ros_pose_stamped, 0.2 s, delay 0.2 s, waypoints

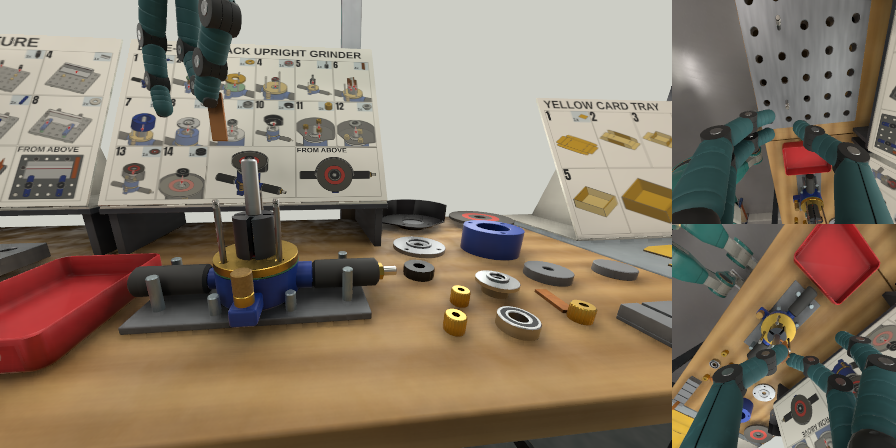R 419 75 201, -1 -1 -100, 72 70 -2, 24, tips 0 -4 143, 12 64 147, -12 9 144. L 372 453 194, 0 0 -100, 98 -17 0, 19, tips 0 19 145, 12 -18 146, -12 -18 147. Base. Head -6 16. Camera 190 -9 148, 96 -10 -27, -11 -99 0
right_pose: {position: {x: 0.4194, y: 0.0747, z: 0.2006}, orientation: {x: -0.389, y: -0.921, z: 0.007, w: 0.004}}
right_gripper: {position: 0.0237}
right_thumb: {thumb_x: 0.0000, thumb_y: -0.0044, thumb_z: 0.1430}
right_index: {index_x: 0.0115, index_y: 0.0638, index_z: 0.1468}
right_middle: {middle_x: -0.0115, middle_y: 0.0090, middle_z: 0.1442}
left_pose: {position: {x: 0.3723, y: 0.4532, z: 0.1944}, orientation: {x: 0.766, y: 0.643, z: 0.002, w: 0.001}}
left_gripper: {position: 0.0192}
left_thumb: {thumb_x: 0.0000, thumb_y: 0.0186, thumb_z: 0.1451}
left_index: {index_x: 0.0115, index_y: -0.0177, index_z: 0.1465}
left_middle: {middle_x: -0.0115, middle_y: -0.0177, middle_z: 0.1467}
base: {forward: 0.0000, left: 0.0000, turn_left: 0.000}
head: {pan: -0.107, tilt: 0.276}

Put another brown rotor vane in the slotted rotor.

right_pose: {position: {x: 0.4192, y: 0.0692, z: 0.1462}, orientation: {x: -0.388, y: -0.921, z: 0.002, w: 0.004}}
right_gripper: {position: 0.0088}
right_thumb: {thumb_x: 0.0000, thumb_y: -0.0012, thumb_z: 0.1414}
right_index: {index_x: 0.0115, index_y: 0.0640, index_z: 0.1468}
right_middle: {middle_x: -0.0115, middle_y: 0.0058, middle_z: 0.1431}
left_pose: {position: {x: 0.3723, y: 0.4523, z: 0.1953}, orientation: {x: 0.769, y: 0.640, z: 0.001, w: 0.000}}
left_gripper: {position: 0.0193}
left_thumb: {thumb_x: 0.0000, thumb_y: 0.0195, thumb_z: 0.1451}
left_index: {index_x: 0.0115, index_y: -0.0185, index_z: 0.1465}
left_middle: {middle_x: -0.0115, middle_y: -0.0176, middle_z: 0.1468}
base: {forward: 0.0000, left: -0.0005, turn_left: 0.000}
